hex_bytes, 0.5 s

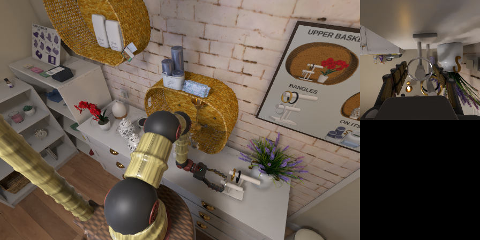R 262 1012 474, 89 21 -40, 41 0 91, 77. Base. Camera 1113, 0 70 71, 100 0 0

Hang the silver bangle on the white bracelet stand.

8037FA80781C7FC803490800800800
